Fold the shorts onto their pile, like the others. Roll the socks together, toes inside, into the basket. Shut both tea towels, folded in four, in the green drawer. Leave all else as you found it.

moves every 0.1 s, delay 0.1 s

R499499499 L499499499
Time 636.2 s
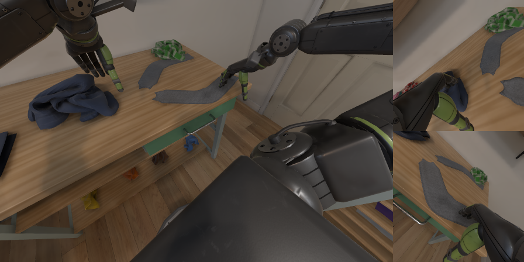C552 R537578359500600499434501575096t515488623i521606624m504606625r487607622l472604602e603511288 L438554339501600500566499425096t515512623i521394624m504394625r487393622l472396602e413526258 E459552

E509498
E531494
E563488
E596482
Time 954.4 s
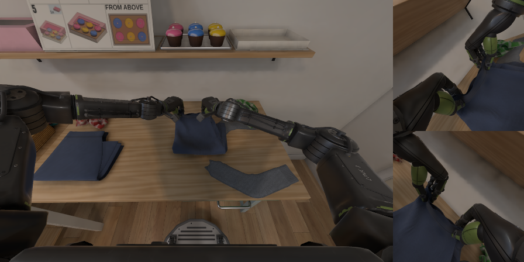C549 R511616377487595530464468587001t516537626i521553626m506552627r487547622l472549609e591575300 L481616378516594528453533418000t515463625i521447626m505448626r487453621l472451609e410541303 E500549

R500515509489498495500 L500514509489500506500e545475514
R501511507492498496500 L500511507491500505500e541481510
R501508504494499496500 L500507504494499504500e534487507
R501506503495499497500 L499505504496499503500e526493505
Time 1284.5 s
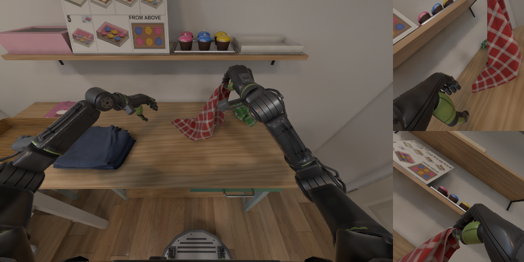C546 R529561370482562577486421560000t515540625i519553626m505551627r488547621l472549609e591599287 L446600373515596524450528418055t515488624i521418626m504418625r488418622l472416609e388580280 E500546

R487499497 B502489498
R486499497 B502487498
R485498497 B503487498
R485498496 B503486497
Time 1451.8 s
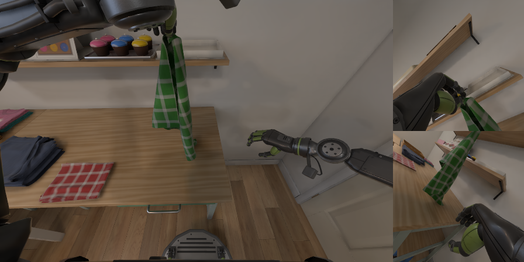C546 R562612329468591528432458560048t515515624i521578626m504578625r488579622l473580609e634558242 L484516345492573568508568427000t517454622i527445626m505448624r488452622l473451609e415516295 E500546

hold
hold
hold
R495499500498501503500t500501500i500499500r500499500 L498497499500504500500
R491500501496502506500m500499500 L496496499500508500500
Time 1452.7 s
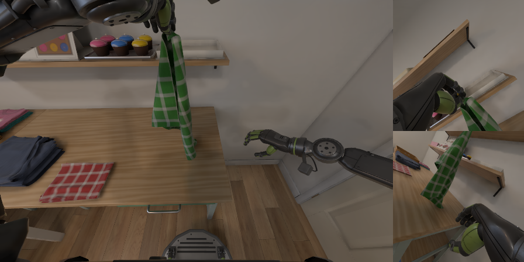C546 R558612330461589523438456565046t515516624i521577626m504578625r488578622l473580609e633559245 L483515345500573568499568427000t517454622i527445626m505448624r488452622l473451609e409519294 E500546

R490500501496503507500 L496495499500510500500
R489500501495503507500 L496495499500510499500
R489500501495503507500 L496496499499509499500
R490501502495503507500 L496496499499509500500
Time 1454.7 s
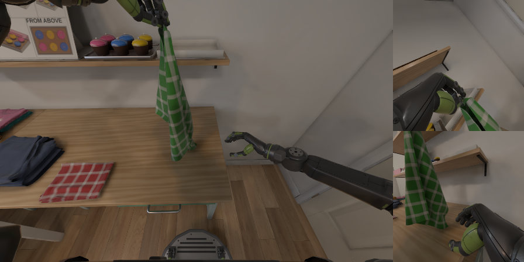C546 R537616334422562508480462590046t515516624i521577626m504577625r488578622l473580609e628577254 L480512345545574549450567446000t517454622i527446626m504448625r488453622l473451609e388537285 E500546

R490501500496503506500 L497503500500509500500
R491500501496503506500 L497503500500509500500
R491501501496503507500 L497502500500509500500
R491502501496503507500 L497502500500510500500e501505502
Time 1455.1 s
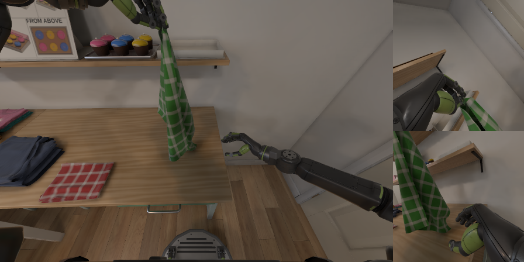C546 R533616335416554508488467594046t515516624i521577626m504577625r488578622l473580609e626581255 L479513345552574543443567453000t517454622i527446626m504448625r488453622l473451609e388541285 E500546

R491501500495503507500 L498502499500510500500
R491501500495503507500 L497502499500509500500
R491501501496502506500 L498502500500509500500
R491502501496502506500 L498502500500509500500
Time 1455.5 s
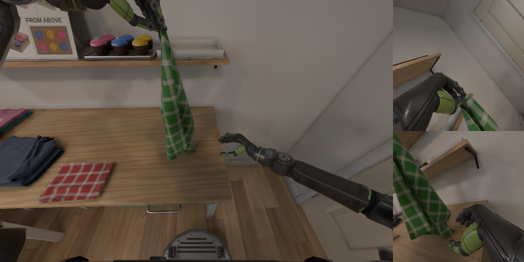C546 R529617335411546508495473596046t515516624i521577626m504577625r488578622l473580609e624587255 L478514346557574535436567462000t516453622i527446626m504448625r488453622l473451609e389543287 E500546

L499501499
R498500499
hold
hold
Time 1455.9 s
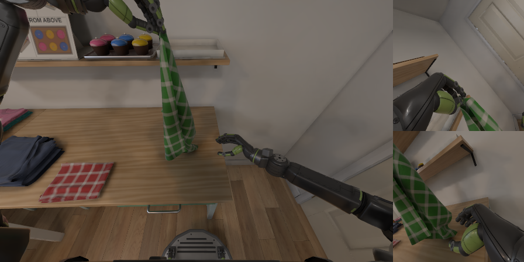C546 R526617336409541508498477597046t515516624i521577626m504577625r488578622l473580609e622590255 L478515346560574530434567467000t516453622i527446626m504448625r488453622l473451609e390545288 E500546

hold
hold
R501499500
L500499499
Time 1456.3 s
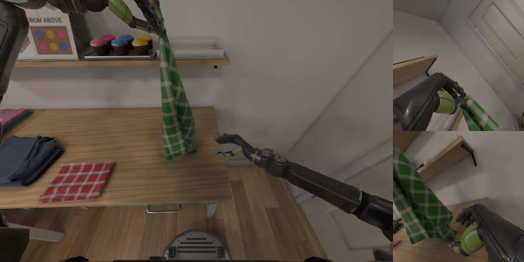C546 R526617336409541508498476597046t515516624i521577626m504577625r488578622l473580609e622590256 L478515346560574530434567467000t516453622i527446626m504448625r488453622l473451609e390545288 E500546

hold
hold
hold
L500499499
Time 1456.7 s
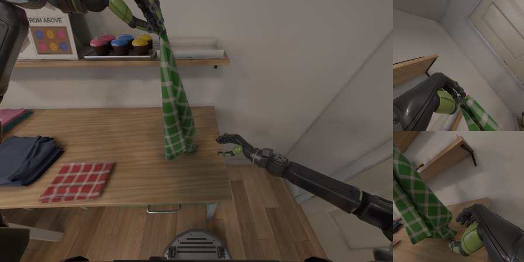C546 R527617336409541508498476597046t515516624i521577626m504577625r488578622l473580609e622590256 L478515346560574530434567467000t516453622i527446626m504448625r488453622l473451609e390545288 E500546

hold
hold
hold
L500499498
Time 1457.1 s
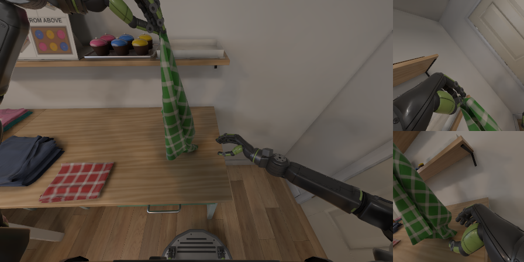C546 R527617336409541508498476597046t515516624i521577626m504577625r488578622l473580609e622590256 L478515346560574530434567467000t516453622i527446626m504448625r488453622l473451609e390545288 E500546

hold
hold
hold
hold
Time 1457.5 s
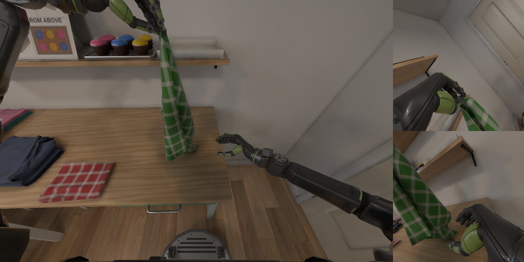C546 R527617336409541508498476597046t515516624i521577626m504577625r488578622l473580609e622590256 L478515346560574530434567467000t516453622i527446626m504448625r488453622l473451609e390545288 E500546

hold
hold
hold
hold
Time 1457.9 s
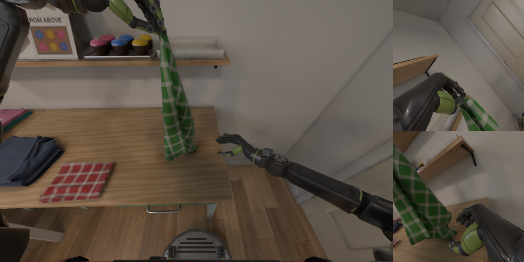C546 R527617336409541508498476597046t515516624i521577626m504577625r488578622l473580609e622590256 L478515346560574530434567467000t516453622i527446626m504448625r488453622l473451609e390545288 E500546

hold
hold
hold
hold
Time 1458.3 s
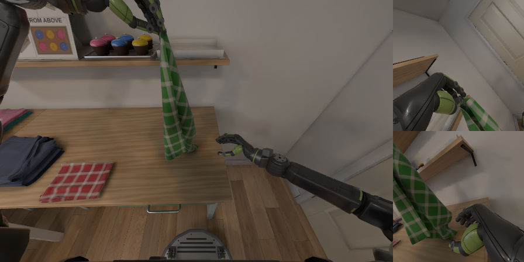C546 R527617336409541508498476597046t515516624i521577626m504577625r488578622l473580609e622590256 L478515346560574530434567467000t516453622i527446626m504448625r488453622l473451609e390545288 E500546

hold
hold
hold
R492500499500502501500t500505500i500494500m500495500r500495500l500494500
R484502499499503501500
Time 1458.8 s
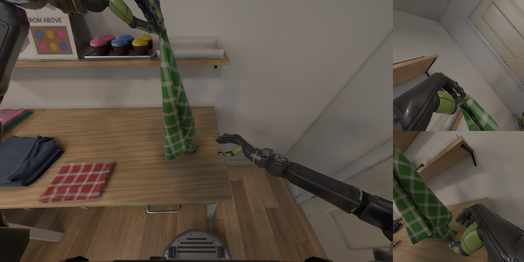C546 R527617336409541508498476597046t515516624i521577626m504577625r488578622l473580609e622590256 L478515346560574530434567467000t516453622i527446626m504448625r488453622l473451609e390545288 E500546

R480502499499503501500m500495500r500495500
R481502500499503501500t500504500i500497500m500499500e492503514
R481502499499503501500t501510498i500494498m500498499e492502515
R481501499499503501500t500501500i500501500m500499500e492502515
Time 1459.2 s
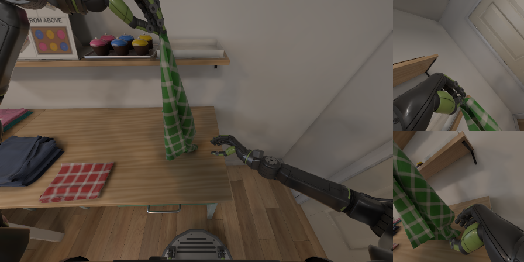C546 R519619336409540512503478597035t515521624i521571626m504572625r488572622l473574609e619592260 L478515346560574530434567467000t516453622i527446626m504448625r488453622l473451609e390545288 E500546

R481502499499503501500e490504514
R481502499499503501500e489506513
R478503499499503501500i500501500e486508514
R476503499499503501500t500499500
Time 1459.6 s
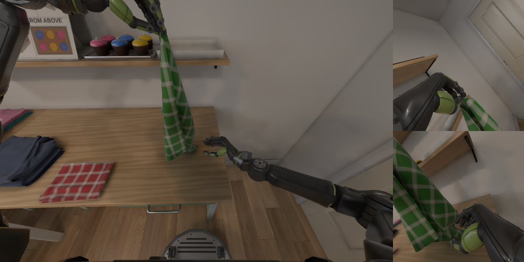C546 R510620337409538516508480598033t515523624i521572626m504571625r488572622l473574609e614595267 L478515346560574530434567467000t516453622i527446626m504448625r488453622l473451609e390545288 E500546

R475502500500503501500
R476502500500502501500
R478501498
R481501497500501500500
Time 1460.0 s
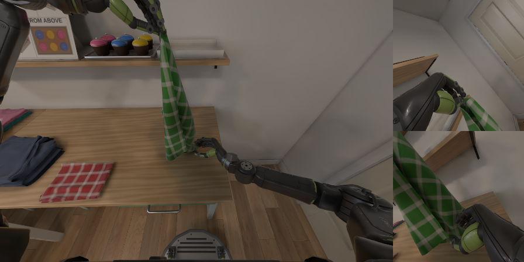C546 R499621337409537518512480597034t515522624i521572625m504571625r488572622l473574609e607600272 L478515346560574530434567467000t516453622i527446626m504448625r488453622l473451609e390545288 E500546

R489500498
hold
hold
hold
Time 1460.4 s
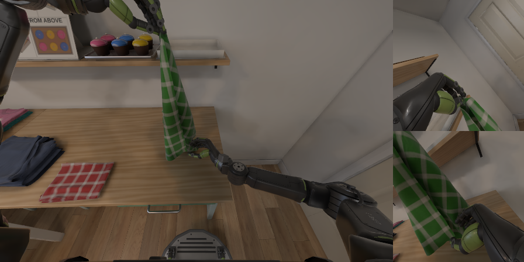C546 R495622336409537519512481597034t515522624i521572625m504571625r488572622l473574609e605601274 L478515346560574530434567467000t516453622i527446626m504448625r488453622l473451609e390546288 E500546

hold
hold
hold
R501499498
hold
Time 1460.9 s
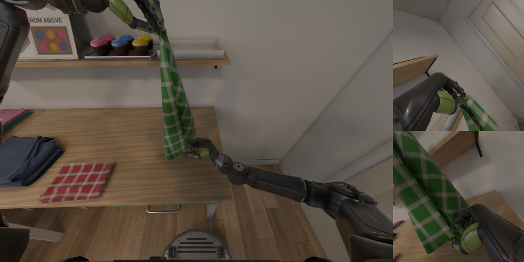C546 R495622336409537519512480597034t515522624i521572625m504571625r488572622l473574609e605601274 L478515346560574530434567467000t516453622i527446626m504448625r488453622l473451609e390546288 E500546

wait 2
R500499499
R496499499
R492499498
R490499497
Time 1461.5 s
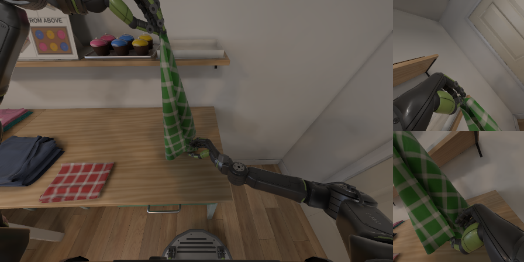C546 R495622336409537519512481597034t515522624i521572625m504571625r488572622l473574609e604601274 L478515346560574530434567467000t516453622i527446626m504448625r488453622l473451609e390546288 E500546

R491499497
R491499497
R491499497499499500500
R491499497
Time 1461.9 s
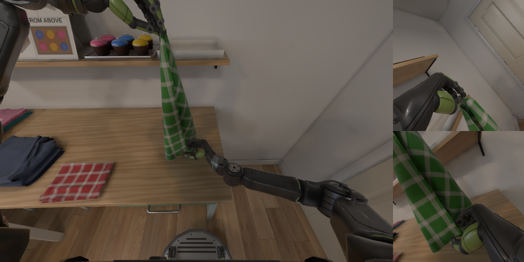C546 R491622335409537519512480597034t515522624i521572625m504571625r488572622l473574609e601602276 L478515346560574530434567467000t516453622i527446626m504448625r488453622l473451609e390546288 E500546

R491499497
R494499497
hold
hold
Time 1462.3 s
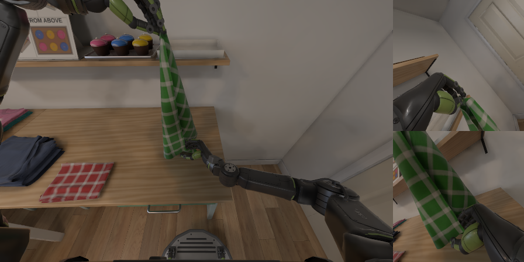C546 R487622334409538518512481598034t515522624i521572625m504571625r488572622l473574609e599603277 L478515346560574530434567467000t516453622i527446626m504448625r488453622l473451609e390545288 E500546

R501499499
hold
hold
hold
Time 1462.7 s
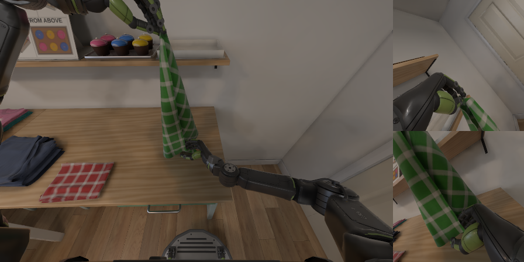C546 R487622334409538518512481598034t515522624i521572625m504571625r488572622l473574609e599603277 L478515346560574530434567467000t516453622i527446626m504448625r488453622l473451609e390546288 E500546

R500499499t500505500i500495500m500495500r500495500l500495500
R498500499
Ri500494500m500495500r500495500l500495500
R498500499t500504500i500494500m500495500r500495500l500495500
R498500499t500504500i500494500m500495500r500495500l500495500
